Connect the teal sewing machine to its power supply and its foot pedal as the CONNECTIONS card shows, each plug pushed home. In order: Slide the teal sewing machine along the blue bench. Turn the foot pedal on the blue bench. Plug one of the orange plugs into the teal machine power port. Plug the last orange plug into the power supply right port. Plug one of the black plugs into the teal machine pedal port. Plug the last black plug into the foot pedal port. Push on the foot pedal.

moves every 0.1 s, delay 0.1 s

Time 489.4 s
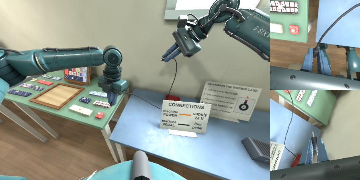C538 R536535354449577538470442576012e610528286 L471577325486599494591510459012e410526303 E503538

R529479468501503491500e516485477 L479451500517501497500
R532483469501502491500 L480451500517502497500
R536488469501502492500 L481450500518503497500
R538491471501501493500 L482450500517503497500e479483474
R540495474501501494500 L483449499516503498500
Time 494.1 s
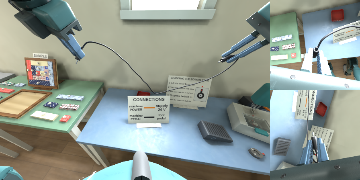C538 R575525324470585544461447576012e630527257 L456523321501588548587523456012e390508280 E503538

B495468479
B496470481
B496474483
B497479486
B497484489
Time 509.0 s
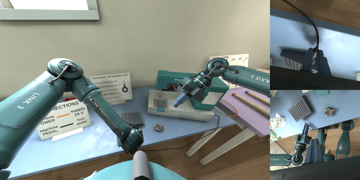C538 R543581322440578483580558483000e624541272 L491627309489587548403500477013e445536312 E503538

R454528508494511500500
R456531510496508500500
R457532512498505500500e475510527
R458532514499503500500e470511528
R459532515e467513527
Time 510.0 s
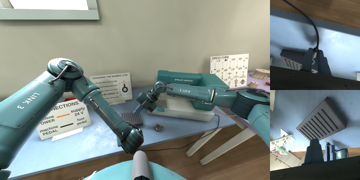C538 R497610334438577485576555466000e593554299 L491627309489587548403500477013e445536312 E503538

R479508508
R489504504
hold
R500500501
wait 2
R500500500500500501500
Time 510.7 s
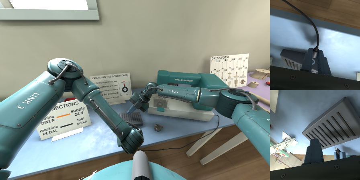C538 R490613337438577486576555466000e583556302 L491627309489587548403500477013e445536312 E503538

hold
hold
hold
R501500500 L501500500
R508499501 L508500501
R514498503 L515500503
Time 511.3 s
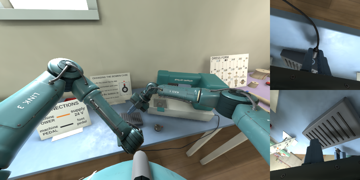C538 R490613337437577485576556466000e584557302 L492627309489587548403500477013e445536312 E503538

R516498504 L516500504
R513499503500501501500 L513500505
R508500502 L507500504
L503500501500501500500
hold
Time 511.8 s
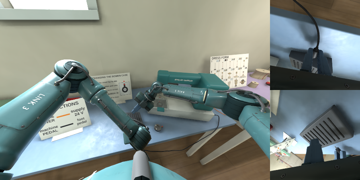C538 R496612339437576486575556465000e588557300 L498627311488587548403500477013e449537312 E503538

hold
hold
hold
hold
hold
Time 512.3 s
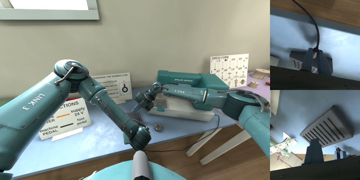C538 R496612339437576486575556465000e588557300 L498627311489587549402500478013e449537312 E503538

hold
R499507499
R499514499500500499500
R499517499
R499516499
R499515499
R500513499
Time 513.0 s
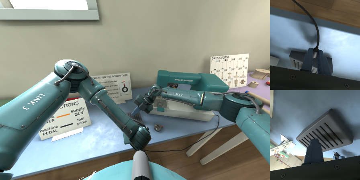C538 R496619338437577486576556465000e587560300 L498627311489587549402500478013e449537312 E503538

R500511500
R500513499
R500514499
hold
hold
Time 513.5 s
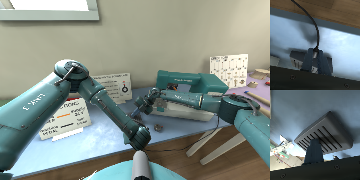C538 R495621339436576487575557466000e586562300 L498627312489587549402500478013e449537313 E503538

L493501502500500500500
L486501503501500500500
L483501505
L485500506501499500500
L489500507
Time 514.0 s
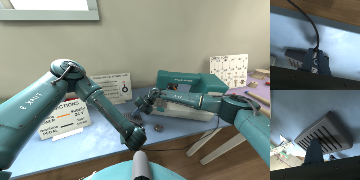C538 R496621339436576487575557466000e587562300 L493627312489586550402500478013e445536313 E503538

L492500508
L495501508500500501500
L498501506
L499501505500500500500
L499500505
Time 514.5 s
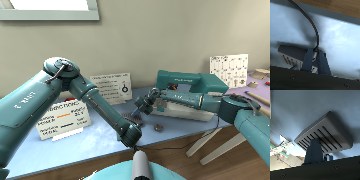C538 R496621339436576487575557466000e586562300 L490627315488585550403499477013e442535313 E503538

L499500505
L499501505
L499501504501500500500
hold
hold
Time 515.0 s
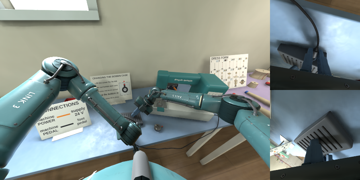C537 R495621339436576487575557466000e586562300 L489627317488586550403500477013e441535313 E503538

L499501505
L498501508
L498501509
L498501507501500501500
L498501507
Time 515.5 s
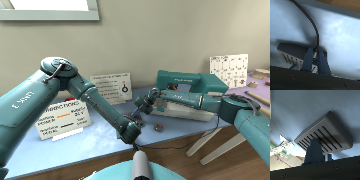C537 R495621339436576487575557466000e586562301 L489627318489586550403500478013e440535313 E503538

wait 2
L498501509502499500500
L498501511
L497501513
L497501515503499501500
R500514499 L497502515
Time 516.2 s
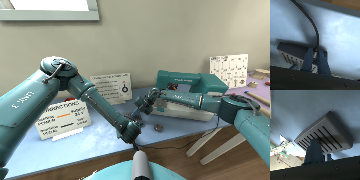C537 R495621339436576487575557466000e586562301 L489627319488585551403500478013e440535313 E503538

L496502515
L496502515504500500500
R500514499499499498500 L497502514
L499501508502499500500
L500501503500499500500
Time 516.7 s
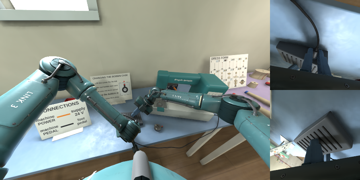C537 R495621340436576487575557466000e586562301 L489627320489585551402500478013e440535313 E503538

L501501500
L501501499500500500500
L501501498
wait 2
R500507500500500499500
R500502500 L501501498499500500515
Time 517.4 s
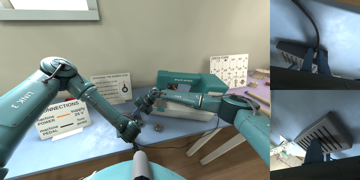C538 R495621339436576486575557466000e586561300 L489627319488585551403500477013e440535313 E503538

R500501500500499500500
hold
hold
R500499500 L500499499
R503490501 L502496492
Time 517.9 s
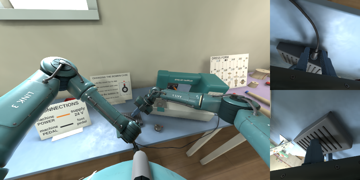C538 R496620339436576486575557467000e586561300 L489627318488585550403500477028e440535312 E503538

R507479502501500500500 L503491484
R510469501505496501500 L503484480499496498500
R510466499509490501500 L502480480498489495500
R507468497515483502500 L500479483496481492500
R505473496520477503510 L499479487494474491506e488494499
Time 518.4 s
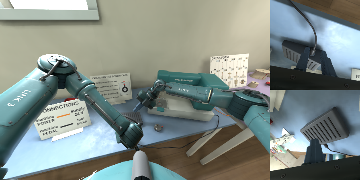C538 R499607338437576487577560480000e591555299 L490620310487587547406504467028e441533312 E503538

R504478496523474504500 L498480490494470490500e488495498
R504482497523474504520 L498483491494469490511
R503485498523474503500 L497484491495469491500
R503486498523474503513 L498484492495469492505
R503487498522474503500 L499484491495469493500
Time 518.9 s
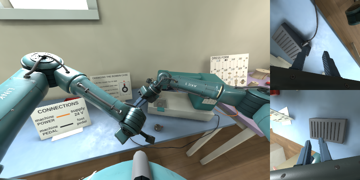C538 R501596337438578490568560541024e596552297 L489609304482594530439513422043e434531311 E503538

R503487498522473503511 L499484491494468493505
R504487499523473502500 L499483491494469494500
R504486499523474502511e506494497 L498481492495469495506
R504485498523474502500 L498479491495469496500
R504483498522474502512 L499477490494469497505e492489496
